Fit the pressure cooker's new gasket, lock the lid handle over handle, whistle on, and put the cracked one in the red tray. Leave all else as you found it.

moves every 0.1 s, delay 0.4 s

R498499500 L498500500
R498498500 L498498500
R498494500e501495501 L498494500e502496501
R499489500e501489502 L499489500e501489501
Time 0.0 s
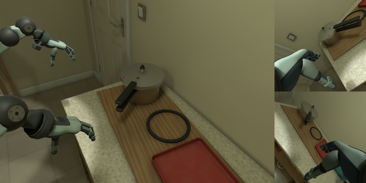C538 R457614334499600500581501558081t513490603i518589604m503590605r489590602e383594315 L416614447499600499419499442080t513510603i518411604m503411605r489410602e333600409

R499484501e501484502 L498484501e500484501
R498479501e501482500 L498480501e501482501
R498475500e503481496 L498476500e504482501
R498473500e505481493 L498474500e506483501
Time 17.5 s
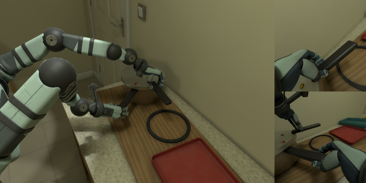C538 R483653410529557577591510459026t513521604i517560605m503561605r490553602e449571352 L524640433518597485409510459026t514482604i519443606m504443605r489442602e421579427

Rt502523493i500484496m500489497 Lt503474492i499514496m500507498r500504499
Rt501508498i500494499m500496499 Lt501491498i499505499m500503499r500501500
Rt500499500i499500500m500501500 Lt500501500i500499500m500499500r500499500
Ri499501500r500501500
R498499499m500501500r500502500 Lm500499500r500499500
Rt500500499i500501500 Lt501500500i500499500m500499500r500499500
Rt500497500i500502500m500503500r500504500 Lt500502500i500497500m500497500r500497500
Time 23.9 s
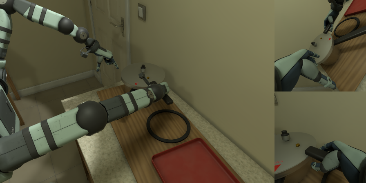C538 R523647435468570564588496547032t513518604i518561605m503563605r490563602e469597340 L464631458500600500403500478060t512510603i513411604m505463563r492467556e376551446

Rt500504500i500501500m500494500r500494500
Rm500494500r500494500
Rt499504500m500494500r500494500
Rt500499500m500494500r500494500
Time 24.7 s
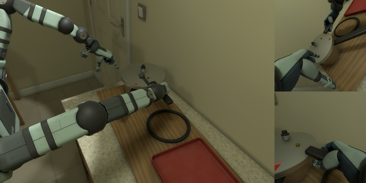C538 R523647435468570564588496547016t513525605i518558606m503548606r490549603e469597340 L464631458500600500402500478060t512510603i513411604m505463563r492467556e376550446

Rt502523491i499487496m501495497
R499499499t502520492
Rt502518493
Rt502517494i500488497
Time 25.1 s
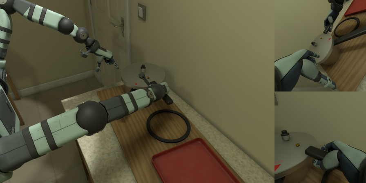C538 R523647435468570564588496547012t513526604i518556605m503544605r490546603e469597340 L464631458500600500403500478060t512510603i513411604m505463563r492467556e376550446

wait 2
R499497499
R499494499
R499491499
R499487499
R499485498
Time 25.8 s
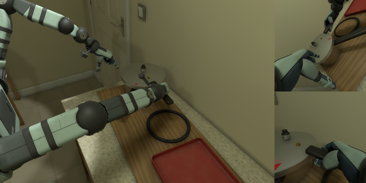C538 R523647435468570564588497548006t513529603i517555605m504541603r490547603e469597341 L464631458500600500403500478060t512510603i513411604m505463563r492467556e376550446

R498486498
R499487498
R499490498503500501500
hold
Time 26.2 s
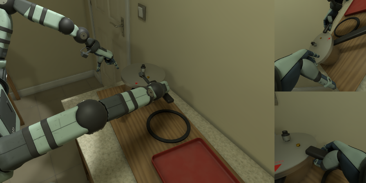C538 R523645435468571563588497548007t512529603i516556605m504541603r490547603e468595340 L464631458500600500402500478060t512510603i513411604m505463563r492467556e376550446

hold
hold
hold
R498497498503500501500
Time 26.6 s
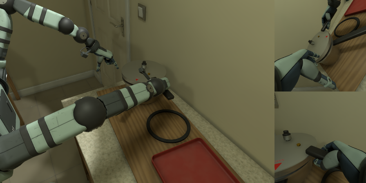C538 R523640435468570564588497547007t513529603i516556605m504541603r490547603e468593340 L464631458500600500403500478060t512510603i513411604m505463563r492467556e376550446

R497497498
R497497498
Ri501487496m500498499
hold
hold
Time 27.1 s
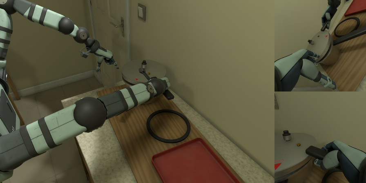C538 R523640435468569565588496547007t513529603i516556605m504541603r490547603e468593340 L464631458500600500403500478060t512510603i513411604m505463563r492467556e376550446

R498492498 Lt500493501i500503501
R498485497 Lt500490498i500506501
R499476494 Lt500488493i500509498
R499472489 Lt500488488i500510493
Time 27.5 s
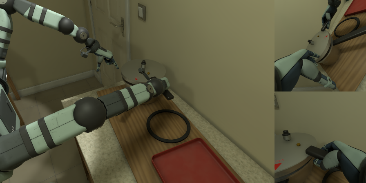C538 R523640435468569565588496547007t513529603i517556605m504541603r490547603e468593339 L464631458500600500403500478060t512510603i513411604m505463563r492467556e376550446

R500473478502502501500 Lt500489488i500510489
R501478467502505501500 Lt501490493i500509489
R501485456502507501500 Lt501490497i501509493
R501491449502508501500 Lt500497499i501510497
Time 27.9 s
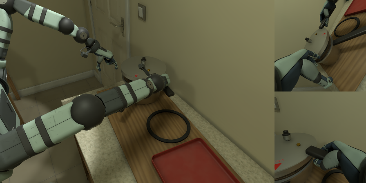C538 R523634434468569565588496547007t513529603i517556605m504541603r490547603e468589338 L464631458500600500402500478044t513498600i513420604m505463563r492467556e376550446

R502495445501508501500e499486454 Lt500497499i500503499
R502495444502507501500e497490454 Lt500498500i500503500
R502496444502507501500e494492455 Lt500499499i500502499
R502495444502508501500e492494456 Lt500494499i501508498m500500498r500499498
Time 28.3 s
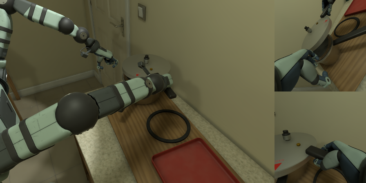C538 R523626419474569567592496540007t513529603i517556605m504541603r490547603e467578326 L464631458500600500402500478025t514486591i513433592m505463563r492467556e376550446

R501495444501508501500e491497456 Lt500501500i500502500m500500499r500499500
R501495445501507500500t502517494m500497498e489500457 Lt500499500i500502500
R502496445502507500500e487503459 Lt500502500i499497501m500500501r500500501
R502496445502508501500e485505460
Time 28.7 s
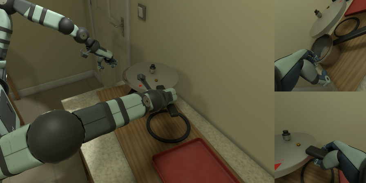C538 R525625394482569570596497528007t513529603i517556605m504541603r490547603e464571305 L464631457500600500402500478020t513484590i514437591m505463563r492467556e376551446

R501495445502508501500e484507461
R501495445502508500500e483510462 L499499500
R501495445501508500500e482513464 L503501501500500501500
R501495445501507500500e481515466 L508504502501500503500
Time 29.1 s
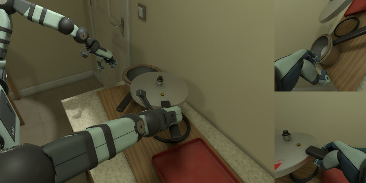C538 R526624370490569572599497516006t513529603i517556605m504540602r490547603e458570286 L464631457500600500402500478019t513483590i514439591m505463562r492466555e376551446

R502496446502507500500e480516469 L515509503503500505500
R502496447502508500500e483525469 L521512504504501507500
R501496455501507500500e491546468 L521511504503501507500
R500496462501505500500e497555474 L518510504503500506500
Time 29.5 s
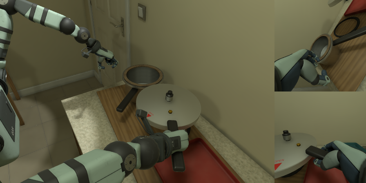C538 R527623348498569572600497505006t513529603i517556605m504540602r490547603e449573268 L465631457499600500402499478020t513483590i514438591m505463562r492466556e377551446

R500496466502505500500e498547484 L514509504503500506500
R499495474502504500500e498531491 L510507504502501504500
R498495482e499518496 L507504503502500502500
R497495492501501499500e499509499 L502502502501500501500
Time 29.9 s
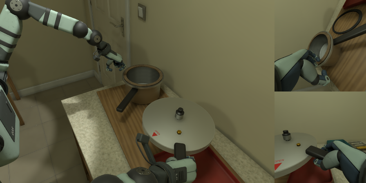C538 R529622324507569572600497493006t513529603i517556605m504540602r490547603e441586254 L474636459488599505403490478020t513483590i514438591m505463562r492466556e390554442

R498496498e501504500
R498497500 L498499501
hold
hold
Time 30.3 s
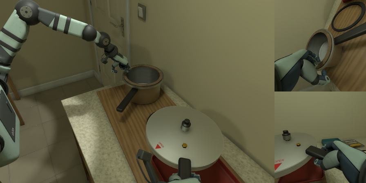C538 R529622314510569571599498489006t513529603i517556605m504540602r490547603e440601249 L479639460483598508404485478020t513483590i514438591m505463562r492466556e398558439

Ri501487495m500499499
R498497500502500499500
R498496501 L497499501
R498496502 L497499502
R497497502502500499500
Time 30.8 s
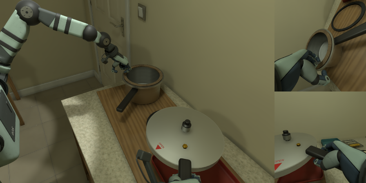C538 R529622313510570571599497488006t513529603i517556605m504540602r490547603e440602249 L479639461482598508404485478020t513483590i514438591m505463562r492466556e399558439

hold
R498497500
hold
L498500500501500501500
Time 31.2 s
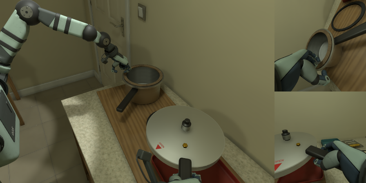C538 R529622314511570571599497488006t513529603i518555604m504540601r490547603e440601249 L479639461482598508404485478020t513483590i514438591m505463562r492466556e399558439

L498502500503501502500
L498505500506501504500
L498508500508501506500
L498509500507502506500
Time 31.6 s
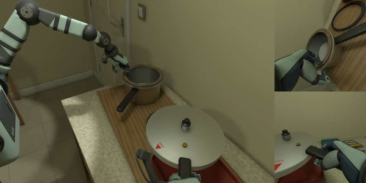C538 R529622314511569571599497488006t512529603i518555604m504540601r490547603e440601249 L479639461482598509404484478020t513483590i514438591m505463562r492466556e399558439

L498509500506502505500
L498508501504501503500
L498505501502500501500
hold
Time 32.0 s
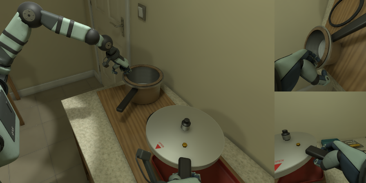C538 R529622314511569571599497488006t512529603i518555604m504540601r490547603e440601249 L479642461476595518405480478020t513483590i514438591m505463562r492466556e403559435

L497502501
Li500500501
hold
L498501501500500501500
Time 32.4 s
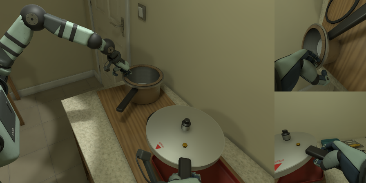C538 R529622314511569571599497488006t512529603i518555604m504540601r490547603e440601249 L479645461472593523405477478020t513483590i514439591m505463562r492466556e406561432

R498497500 L501499502503501504500i500499501
L506496503507502507500
L510498502510503508500
L510503501510504508500
L504509500507503506500
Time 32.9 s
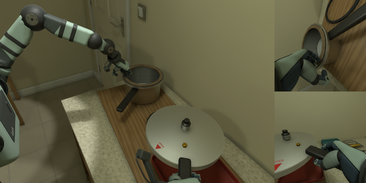C538 R529622314511569571599497488006t512529603i518555604m504540601r490547603e440601249 L479645461472593524405476479019t513483590i514439591m505463562r492466556e406561432

L498513500
L494510501501500500500
L491505500
L491500498
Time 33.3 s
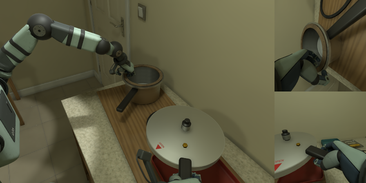C538 R530622314511569571599497488006t512529603i518555604m504540601r490547603e440601249 L483645462462585538407468479020t513483590i514438592m505463562r492466556e414566423

L490499498
L492499499
hold
Li500502499
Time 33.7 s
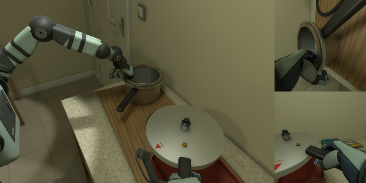C538 R529621314511570571599497488006t512529603i518555604m504540601r490547603e440602249 L482649462462584540408468479020t513483590i514438592m505463562r492466556e415567422

Li500503499
Lm500501500
Rt503516494m500499500 L496498501496498497500i500504499
L495494501491497493500
L493492501487496490500
L491491501486496488500
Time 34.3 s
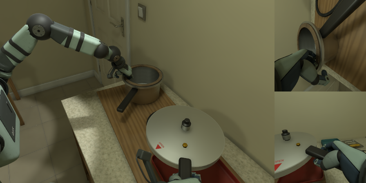C538 R529622314511570571599497488006t512529603i518555604m504540601r490547603e440602249 L480648462462584540408468479021t513483590i513436592m505463562r492466556e414566422

L491494500486496488500i500505499
L493496500486496489500
L497498500486497488500i500503499m499499500
L499500501486498488500m500499500
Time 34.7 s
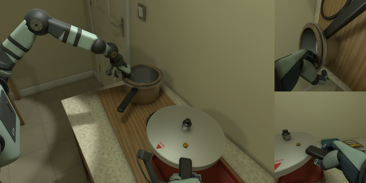C538 R530622314511570571599497488006t513529603i518555604m504540602r490547603e440602249 L480647462468590528406473479020t513483590i513437592m505464562r492466556e409562429

L501501502490499492500
L503502502i500499500
L503502501i499497501
hold
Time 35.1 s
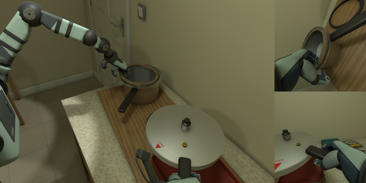C538 R529621314511569571599497488006t513529603i518555604m504540602r490547603e440602249 L478646461484598507404486478018t513483590i514441591m505464562r492466556e399560441

hold
Li500501500
Lt501496501i501505500
hold
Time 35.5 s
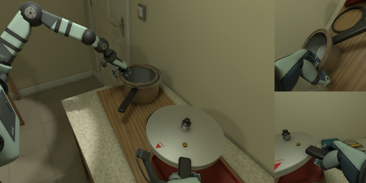C538 R529622314511570571599497488006t513529603i518555604m504540602r490547603e440602249 L480647461490600498403490478019t513483590i514440591m505463562r492466556e397562446

Lt501496500i501505500
Lt500497500i500505500
Li500505500
Lt500498500i500505500
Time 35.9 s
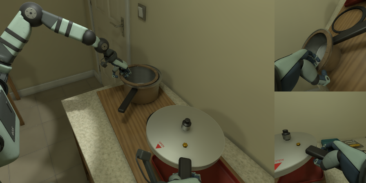C538 R529622314511569571599497488006t513529603i518555604m504540602r490547603e440602249 L480647461490600498403490478018t513483590i514440592m505463562r492466556e397562446

Rt502515495i500487496 Lt501497500i501505500
Lt501496500i501505500
Lt500496500i500501500
Lt500498500
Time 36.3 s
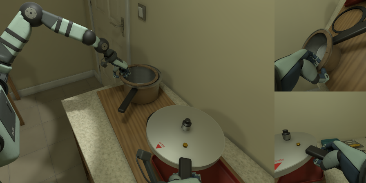C538 R529622314511569571599497488006t513529603i518555604m504540602r490547603e440602249 L480647461490600498403490478011t514478591i515446592m505463562r492466556e398562446

Lt500496498i501506497m500500499r500500499
Lt501489494i503513492m500500497r500500497
Lt502483490i504518488
Lm500500497
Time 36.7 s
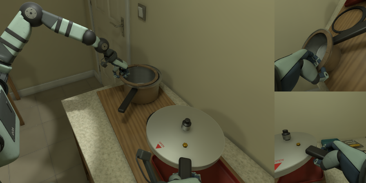C538 R529622314511570571599497488006t513529603i518555605m504540602r490547603e440602249 L480647461490600498403490478006t515475591i515450592m505463562r492466556e398562446

Lt502482490i504517489m500500497r500500498
Lr500500498
Lm500500497r500500498
Lr500500498
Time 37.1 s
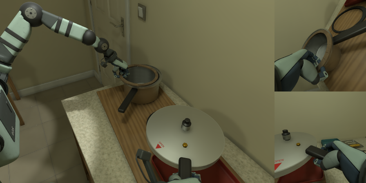C538 R529622314511569571599497488006t513529603i518555605m504540602r490547603e440602249 L480647461490600498403490478003t515473590i516452591m505463560r492466553e398562446

hold
L499498500m500500498r500500498
L499496500
L498491501500500499500
L498486501500500497500m500499498r500499499
L497479500501500495500
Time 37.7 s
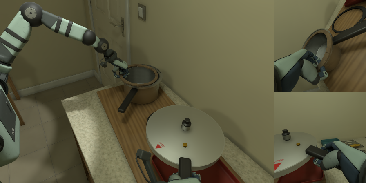C538 R529622314511569571599497488006t513529603i518555605m504540602r490547603e440602249 L480647461490600498403490478002t515473590i515452591m506463555r492466550e397562446

L496471500502500493500
L492467499502500491500i504518487r500499499
L486467498502501491500t502486493i505519485
L478473497501503492500t502487496e467489507
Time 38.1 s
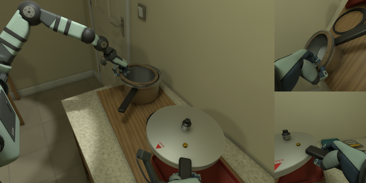C538 R529622314511569571599497488006t513529603i518555605m504540602r490547603e440602249 L480644461492600498403492478002t515472590i515452592m506463554r492465548e396561446

L471481495501506493500
L464490494501509496500
L459497492500510498500
L457502491499510499500t502488497i505520483
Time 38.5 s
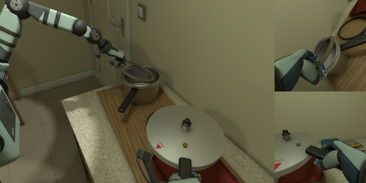C538 R529622314511569571599497488006t513529603i518555605m504540602r490547603e440602249 L478630460504600501402505479001t515470586i515450594m506462552r492464547e386554446

L457503491500509499500
L462503493500508499500e458521526
L468503493499507500500e460545545
L470503495499507500500e466555544
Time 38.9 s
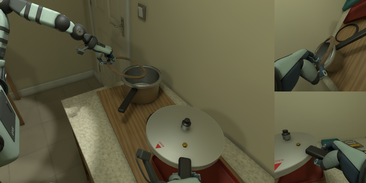C538 R529622314511569571599497488006t513529603i518555605m504540602r490547603e440601249 L463626458512599501401512491001t515470587i515451594m506462552r492464547e368551450

L468503495500507500500e471558536
L465502493500507500500i505520482e474559528
L469501494500506500500e481548518
L478501496501504500500e489530509
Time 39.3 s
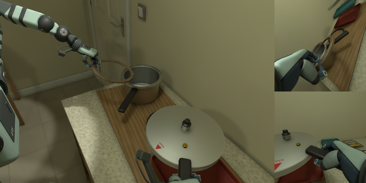C538 R529622313511569571599497488006t513529603i518555605m504540602r490547603e440601249 L447627453513599499401513503002t515471587i515451594m506462552r492464547e349561462

L488501498500502500500
Rt501515496m500498499 L495500499500501500500
hold
hold
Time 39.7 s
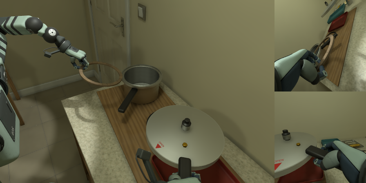C538 R529622314511570571599497488006t513529603i518555605m504540602r490547603e440601249 L434628451514599497402514514002t515471588i515451593m506462552r492464547e337586475

Rt502516494 L498504500
L498511500
L498522500501500499500e502518506
L498531500502500498500e502526507
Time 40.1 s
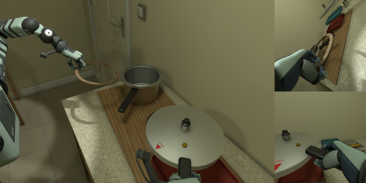C538 R529622314511570571599497488007t512528604i518555605m504540602r490547603e440601249 L431629451514599498402514516002t514472588i515452592m506462552r492464547e336590476

L498536500502500498500e501526505
L499538500502500497500
L500537501502500497500
L501535502502500498500
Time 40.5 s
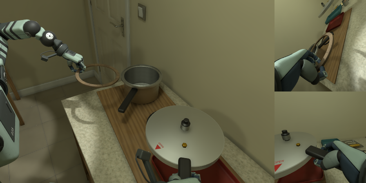C538 R529621314511569571599497488006t512529603i518555605m504540602r490547603e440601249 L431634450514599499402514516002t514472589i515452592m506462552r492464547e336594477

Rt503515495 L504532503
L507529505
L508527506
L507525505
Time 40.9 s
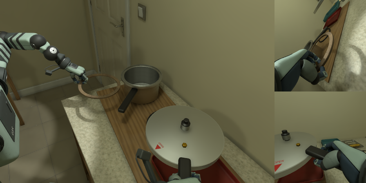C538 R529622314511570571599497488006t512529603i518555605m504540602r490547603e440601249 L431651451517599502403517516003t514473589i515452592m506462552r492464547e335604478

L505522504
L502520502
L500518501
L498515501
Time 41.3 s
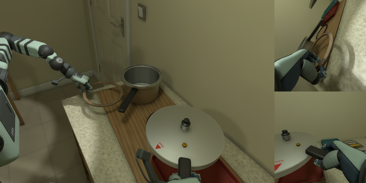C538 R529622314511570571599497488006t512529603i518555605m504540602r490547603e440601249 L435665453517598503403517517003t514473589i515452592m506462552r492464547e339604479

L498511500
L498509500
L498506500
L498503500t502489496i503515488
